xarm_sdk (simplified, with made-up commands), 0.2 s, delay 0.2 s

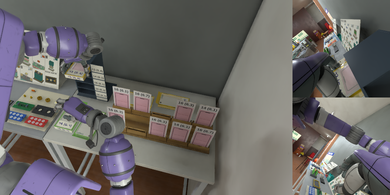R 337 80 248, 4 76 -64, 7 64 76, 24, tips 15 28 124, 24 66 126, 6 66 125, -10 40 66. L 582 204 222, -1 7 -100, 17 -98 -7, 92, tips 14 6 124, 21 -103 125, 4 -100 126, -13 -100 122. Base. Camera 12 -379 857, 64 25 -72, 40 -91 5
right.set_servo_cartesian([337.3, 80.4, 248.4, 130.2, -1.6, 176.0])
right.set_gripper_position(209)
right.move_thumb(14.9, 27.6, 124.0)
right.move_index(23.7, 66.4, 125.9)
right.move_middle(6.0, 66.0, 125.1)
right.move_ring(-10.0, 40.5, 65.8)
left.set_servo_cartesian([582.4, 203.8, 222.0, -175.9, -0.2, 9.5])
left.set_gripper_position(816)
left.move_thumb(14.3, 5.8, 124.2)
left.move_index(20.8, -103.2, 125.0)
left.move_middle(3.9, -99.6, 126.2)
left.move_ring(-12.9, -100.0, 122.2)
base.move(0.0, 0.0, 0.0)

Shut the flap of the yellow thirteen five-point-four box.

right.set_servo_cartesian([337.5, 80.3, 248.5, 130.1, -1.6, 176.1])
right.set_gripper_position(214)
right.move_thumb(14.9, 26.6, 124.0)
right.move_index(23.6, 65.9, 125.1)
right.move_middle(6.1, 65.9, 125.1)
right.move_ring(-10.0, 41.1, 65.1)
left.set_servo_cartesian([582.2, 203.7, 222.2, -175.9, -0.2, 9.5])
left.set_gripper_position(850)
left.move_thumb(15.4, 10.0, 123.5)
left.move_index(20.8, -110.0, 121.8)
left.move_middle(3.3, -105.6, 125.7)
left.move_ring(-13.0, -105.5, 121.7)
base.move(0.1, -0.1, 0.0)
